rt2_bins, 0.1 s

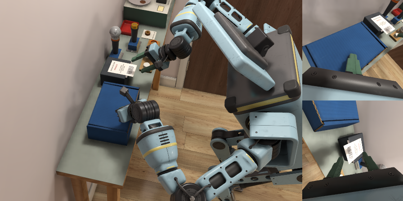R 599 -82 122, 77 1 -64, 64 0 77, 60. L 612 157 98, 50 -50 -70, -71 -70 -1, 0. Base. Camera 426 944 1093, 7 -65 -76, -98 -19 7

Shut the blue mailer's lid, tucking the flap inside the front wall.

0 135 126 122 128 128 126 117 130 130 139 128 128 124 255 128 128 128
